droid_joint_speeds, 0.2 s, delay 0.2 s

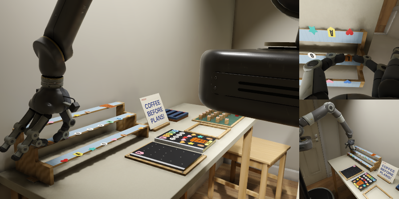R joints -9 57 3 89 -15 31 -91, 682 129 99, 13 2 -99, -17 99 0, 22, tips 0 -23 158, 30 124 157, 0 21 160, -30 125 157. Torso joints 910. Base. Camera -62 492 399, 67 -71 -21, -73 -69 2

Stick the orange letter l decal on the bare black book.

[0.01, 0.00, 0.00, 0.01, 0.00, 0.00, 0.00, 0.87, 0.000, 0.010, -0.001, 0.000, 0.000, 0.000, 0.000, -0.009, -0.001, 0.000, 0.000, 0.000, 0.000, 0.000, 0.000, 0.00]
